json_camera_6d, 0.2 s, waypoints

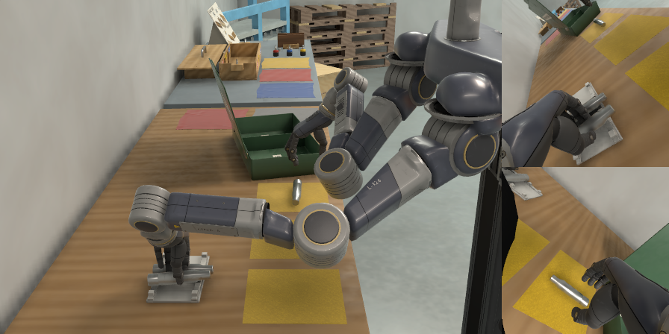R 155 -19 1572, 4 92 38, -100 2 7, 50, tips 15 14 124, 21 79 126, 4 79 125, -12 80 122, -28 81 109. L -146 222 1192, 4 92 38, -6 38 -92, 20, tips 16 -30 124, 20 -65 125, 5 -65 125, -13 -62 121, -28 -62 109. Base. Camera 1542, -4 -92 -38
{"right": {"position": [0.155, -0.019, 1.572], "rotation": [-0.054, 0.383, -0.922, -0.998, 0.019, 0.066], "gripper": 0.050, "thumb": [0.015, 0.014, 0.124], "index": [0.021, 0.079, 0.126], "middle": [0.004, 0.079, 0.125], "ring": [-0.012, 0.080, 0.122], "little": [-0.028, 0.081, 0.109]}, "left": {"position": [-0.146, 0.222, 1.192], "rotation": [0.997, -0.017, -0.071, -0.059, 0.382, -0.922], "gripper": 0.020, "thumb": [0.016, -0.030, 0.124], "index": [0.020, -0.065, 0.125], "middle": [0.005, -0.065, 0.125], "ring": [-0.013, -0.062, 0.121], "little": [-0.028, -0.062, 0.109]}, "base": [0.000, 0.000, 0.000]}

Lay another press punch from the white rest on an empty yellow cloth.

{"right": {"position": [0.156, -0.019, 1.572], "rotation": [-0.054, 0.383, -0.922, -0.998, 0.018, 0.066], "gripper": 0.050, "thumb": [0.015, 0.015, 0.124], "index": [0.021, 0.079, 0.126], "middle": [0.004, 0.079, 0.125], "ring": [-0.012, 0.080, 0.122], "little": [-0.027, 0.081, 0.109]}, "left": {"position": [-0.145, 0.198, 1.183], "rotation": [0.997, -0.016, -0.069, -0.058, 0.384, -0.922], "gripper": 0.005, "thumb": [0.019, -0.062, 0.110], "index": [0.020, -0.048, 0.119], "middle": [0.005, -0.055, 0.121], "ring": [-0.013, -0.059, 0.120], "little": [-0.028, -0.063, 0.109]}, "base": [0.000, 0.000, 0.000]}
